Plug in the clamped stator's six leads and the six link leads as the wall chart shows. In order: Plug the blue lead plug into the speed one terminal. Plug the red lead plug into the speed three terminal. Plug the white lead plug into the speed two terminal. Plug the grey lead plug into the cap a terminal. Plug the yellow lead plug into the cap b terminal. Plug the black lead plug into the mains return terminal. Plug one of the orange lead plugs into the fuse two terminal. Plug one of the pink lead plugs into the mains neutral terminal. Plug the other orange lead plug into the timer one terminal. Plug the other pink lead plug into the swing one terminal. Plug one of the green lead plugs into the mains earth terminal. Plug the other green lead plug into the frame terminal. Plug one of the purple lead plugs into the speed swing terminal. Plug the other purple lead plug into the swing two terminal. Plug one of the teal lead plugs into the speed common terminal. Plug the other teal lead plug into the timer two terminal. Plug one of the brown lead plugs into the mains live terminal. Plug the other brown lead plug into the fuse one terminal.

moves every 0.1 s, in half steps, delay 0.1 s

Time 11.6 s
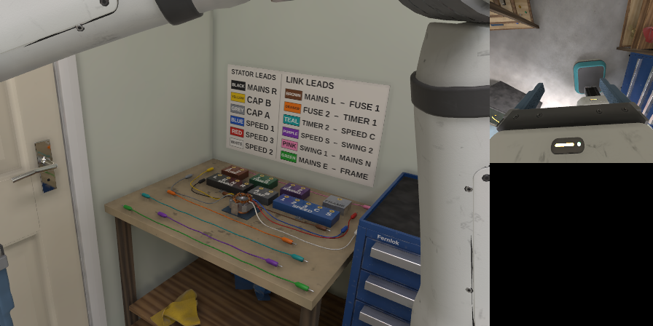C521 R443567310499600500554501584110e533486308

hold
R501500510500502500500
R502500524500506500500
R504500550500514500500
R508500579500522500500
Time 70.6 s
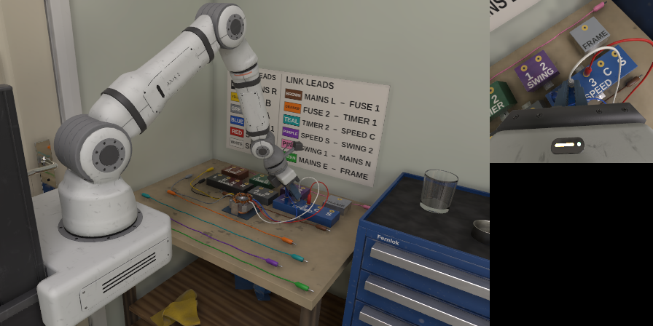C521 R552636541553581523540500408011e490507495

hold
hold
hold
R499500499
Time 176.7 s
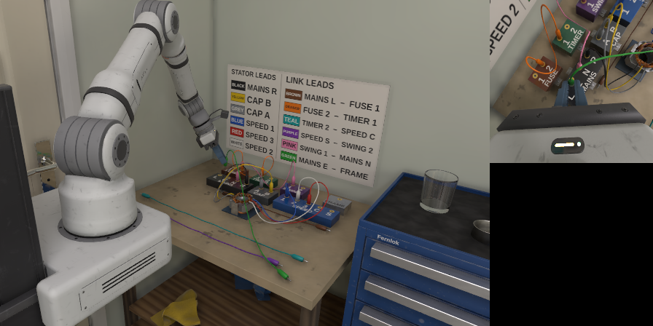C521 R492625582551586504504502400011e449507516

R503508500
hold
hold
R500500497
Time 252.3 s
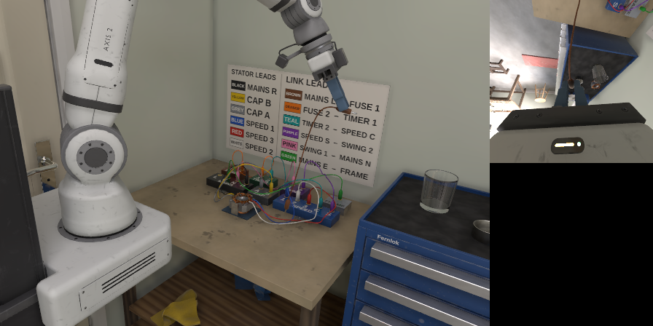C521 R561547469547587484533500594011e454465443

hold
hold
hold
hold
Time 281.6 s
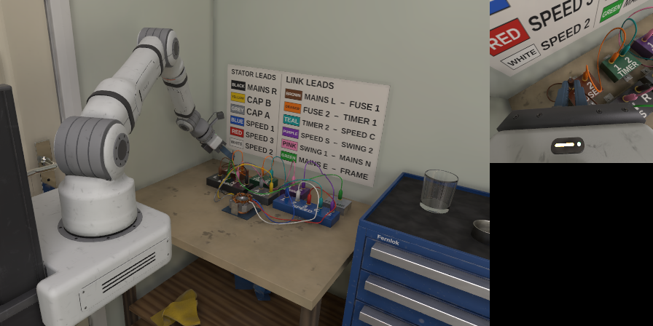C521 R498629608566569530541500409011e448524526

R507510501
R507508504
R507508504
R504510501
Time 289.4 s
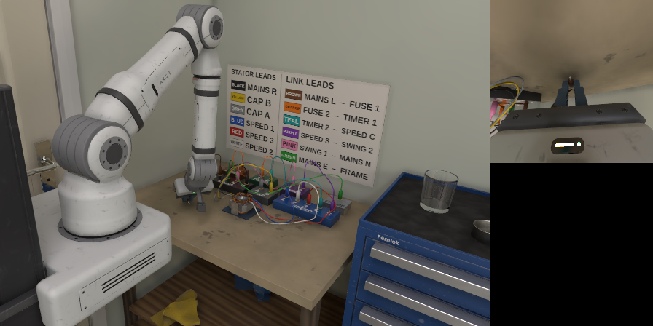C521 R463644545473573563409502459011e477509506

R500502500
hold
hold
hold
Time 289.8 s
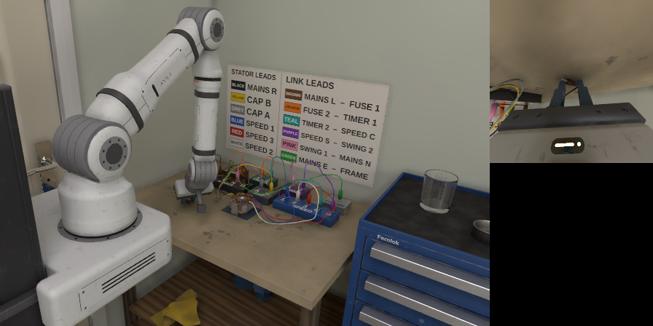C521 R463645545473572563409502459023e478510507

hold
hold
hold
hold
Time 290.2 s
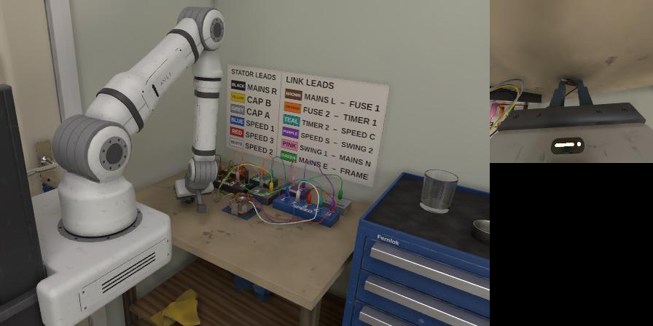C521 R463645545473573563409502459023e478510507

R504486487
R511472472
R520456455
R521448448
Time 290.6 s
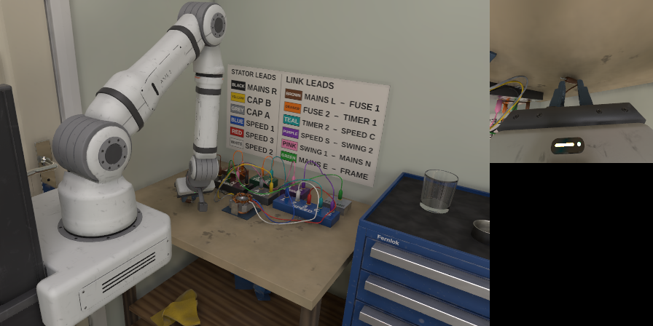C521 R464642542473573563409502459023e479507504

R514460463501494499500
R504478484501486499500
R500488494503476500500
R497486494504468499500
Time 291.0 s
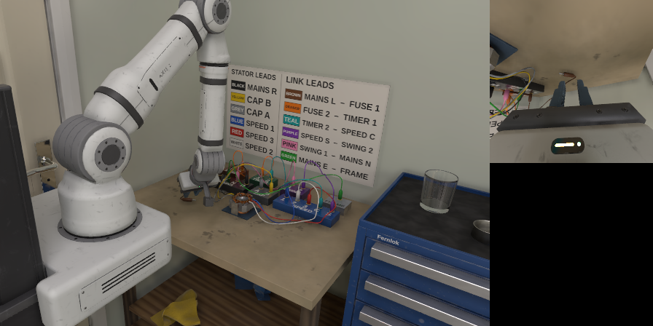C521 R467634535471572563411503455023e482499495

R497482492507462499500
R496482493507462499500
R496484493506462497500
R494484494506462497500
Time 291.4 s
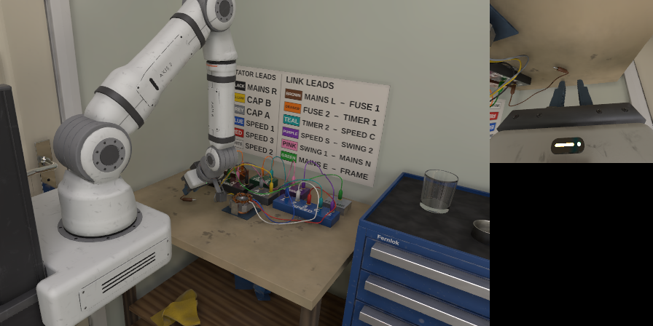C521 R466631533454570555427506431023e484498491

R493484493506462497500
R494484494506462497500
R494482494507462499500
R493482496507462499500
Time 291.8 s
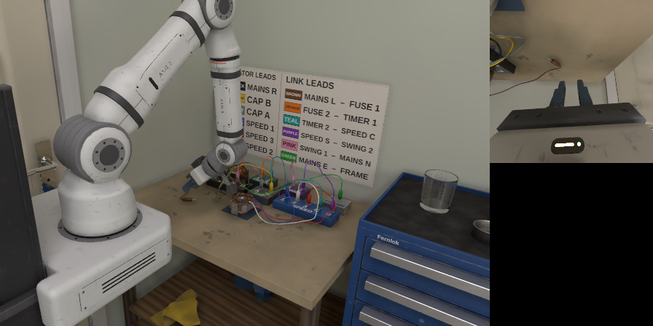C521 R465628532444569545447511416023e484497490

R492484497506462497500
R493486499506462497500
R492486500504462499500
R492486500504464499500
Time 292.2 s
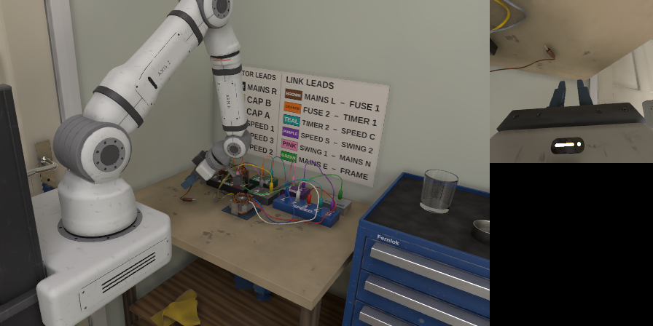C521 R463624531433569528476516404023e482496491

R490486501506464497500
R490488501506462497500
R490490501506462497500
R490492504504462499500
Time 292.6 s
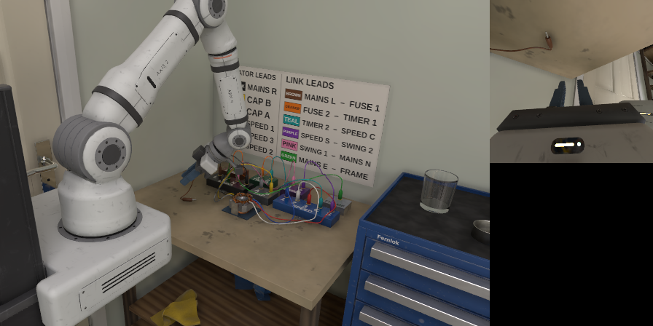C521 R461621531429570512503520402023e479496493

R490492504504462499500
R490494504506462497500
R491496506506462497500
R491496506504462499500
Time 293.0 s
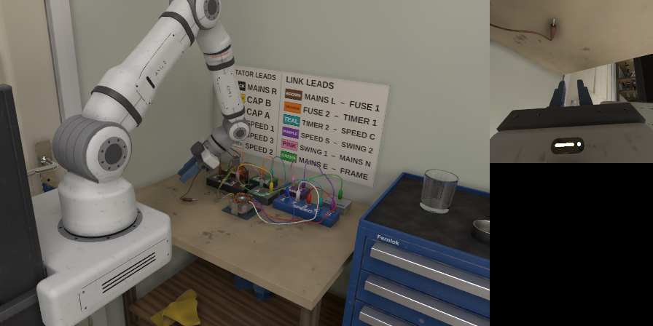C521 R459620532430571494531523408023e476497497

R491496506503462497500
R491498506504464496500
R493500507506464497500
R493500507504462499500
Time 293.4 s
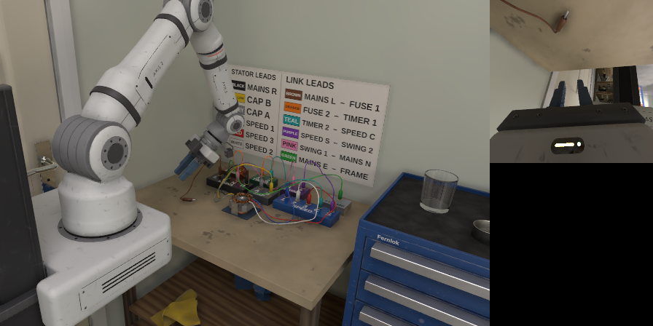C521 R458619534435573478555525421023e471499502

R494502508503462497500
R493504510504462496500
R493504507504462496500
R496504507504462496500
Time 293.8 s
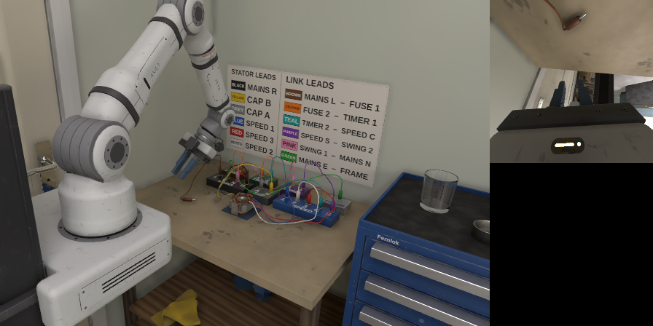C521 R456620536446575463576525440023e466501506

R497504508503462497500
R496506507503462497500
R497508508504464496500
R497508508504464496500
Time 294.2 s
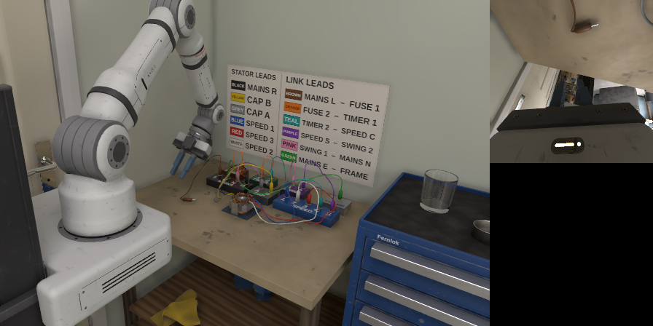C521 R455621537460578451590524464023e460504510

R497508508501462496500
R497510508501462496500
R500512508503462494500
R501512507503462494500
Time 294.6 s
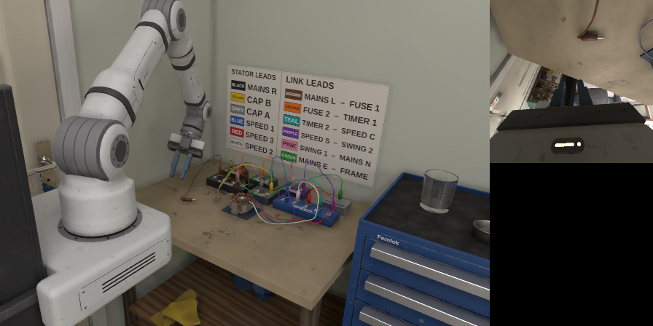C521 R455623539477580444597522491023e454506514

R501512507503462494500
R501512510503462494500
R501512510503462494500
R503514508503462494500
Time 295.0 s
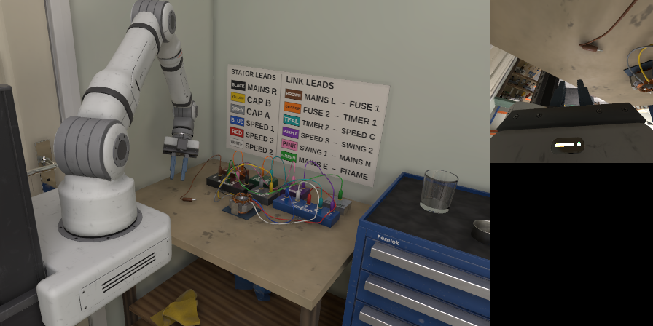C521 R455626541497581442597517519023e447507516

R504516507503462494500
R504516507503462494500
R506514506501464493500
R506514506501464493500
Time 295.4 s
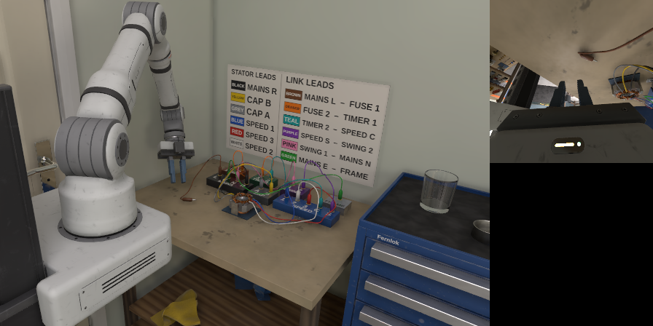C521 R456629543514582445589513543023e441508518

R506514506501462493500
R506514506501462493500
R506516506503462492500
R507516507503462492500
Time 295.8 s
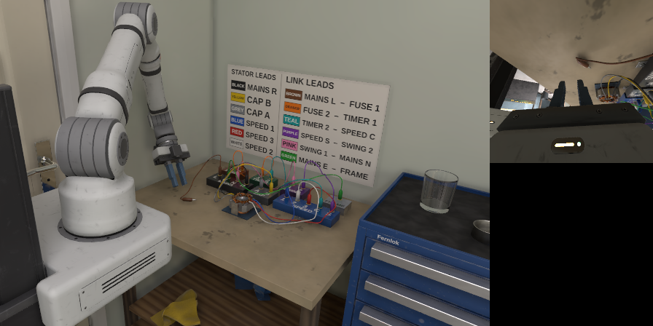C521 R457632544533581452575509566023e436509519

R508514506503464492500
R508514506503464492500
R507512504503462492500
R504508504503464492500
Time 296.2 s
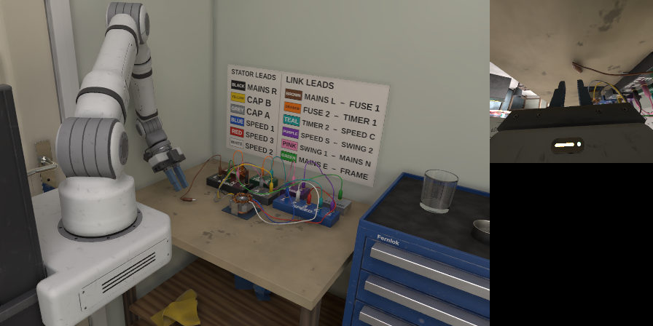C521 R459636545552579467552502586023e431509519

R504504504501472493500
R503502503501482496500
R501502501500492497500
hold
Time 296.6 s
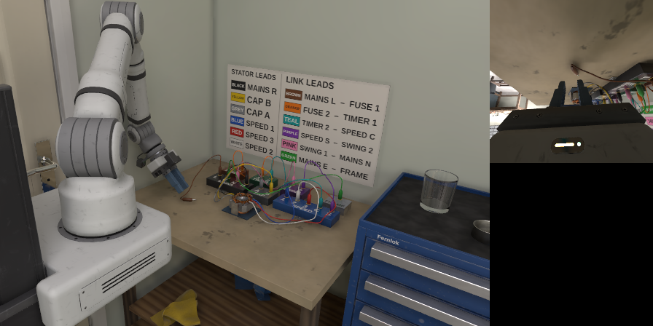C521 R460637546560577478535499594023e427509518

hold
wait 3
R501498499
hold
R501500499
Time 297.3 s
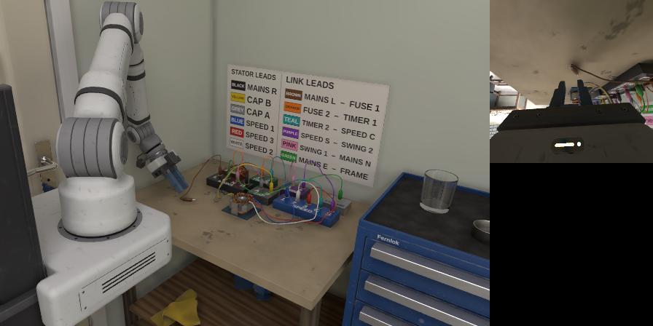C521 R460637546560576478535500594023e427509519

hold
hold
R506506503500488500500
R508514506500478500500
R508522506500474500500
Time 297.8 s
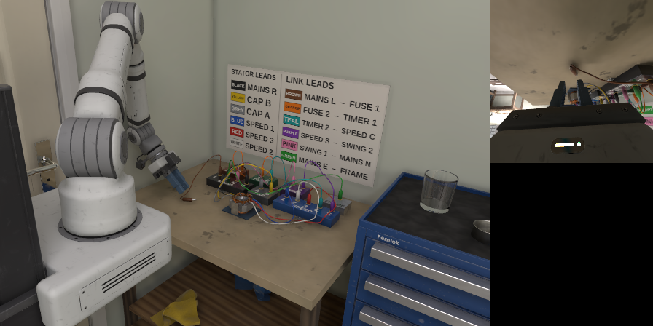C521 R461638546562576481530500595023e427509519

R507528507500474500500
R504526504500474500500
R503522503500476500500
R501514501501486499500
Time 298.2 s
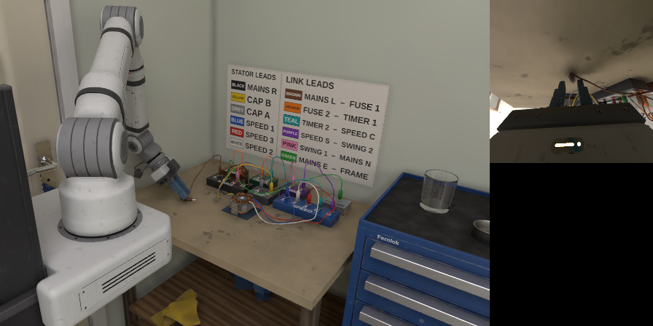C521 R462643548564576493511500599023e426511520

R501508501501494499500
hold
hold
R500500500500500500477
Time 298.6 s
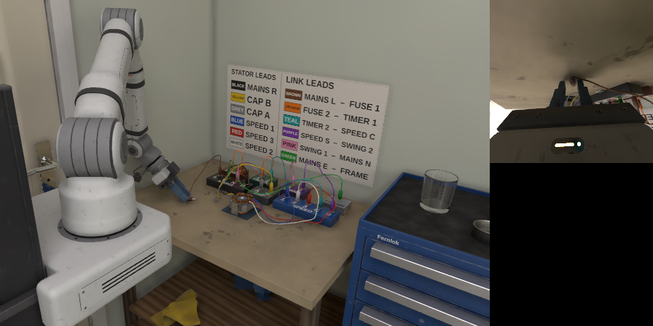C521 R462645548565576496507499600023e426512521

hold
hold
hold
hold
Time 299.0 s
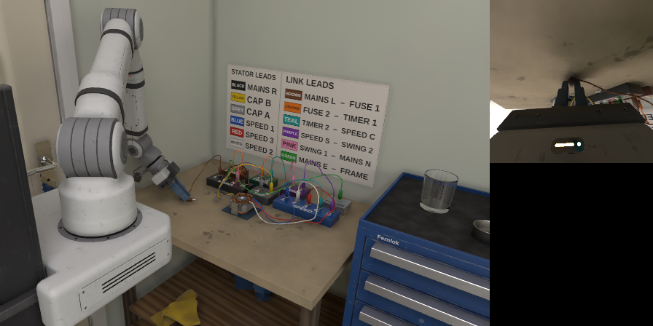C521 R462645548565576496507499600011e426512521

hold
R499498499500500500506
hold
R500498500
R503500500
hold
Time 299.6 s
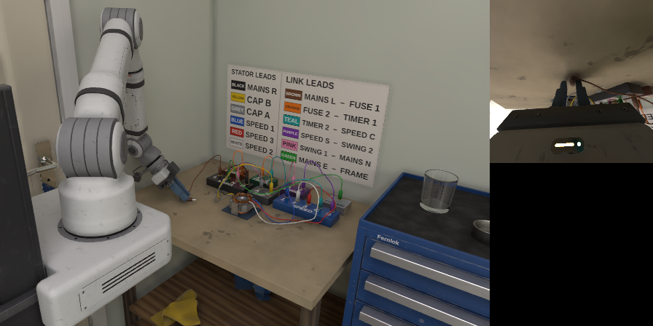C521 R462645548565576496507499600017e426512521

R503502500
R500502500500498500483
R500502500
hold
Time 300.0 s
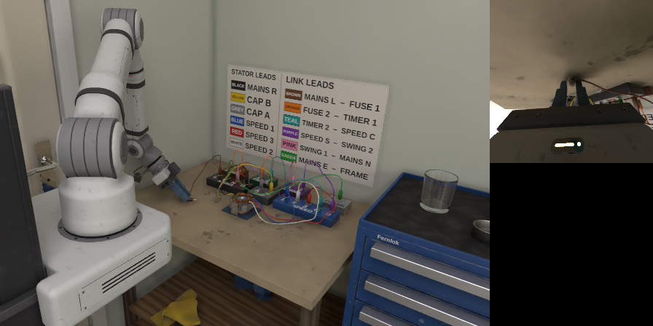C521 R463645548565576497506499600017e426513521

hold
hold
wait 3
R500496500
R500490500501502501500
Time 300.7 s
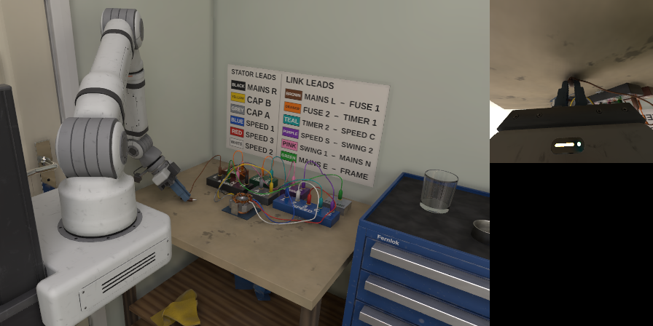C521 R463645548565576497506499600011e426513521

R500480500504506501500
R500470503508510503500
R503464506517516506500
R504462510524522507500
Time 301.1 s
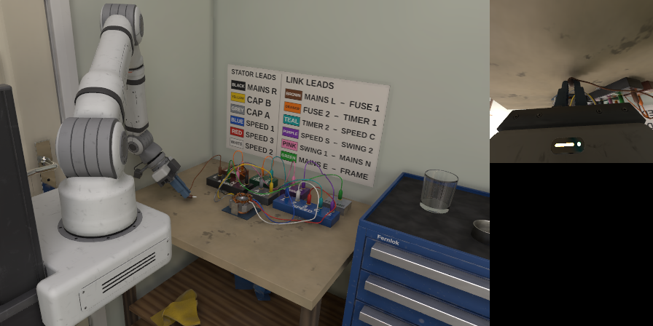C521 R463642548564577497509497600011e427509519

R507462513527526507500
R508462517527526507500
R510464521525526506500
R511466523527526507500
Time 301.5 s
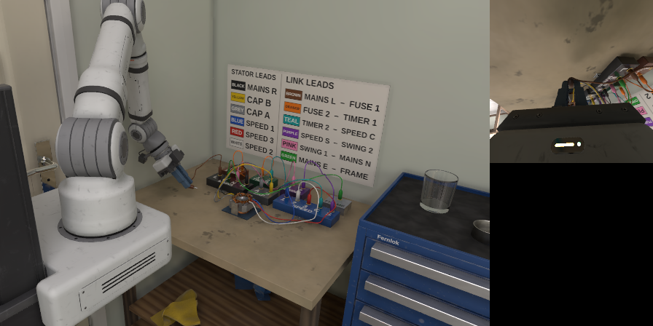C521 R464633551559580501528479594011e430501513

R513470527527526507500
R514472528527526507500
R517474531527526507500
R518476533527526507500
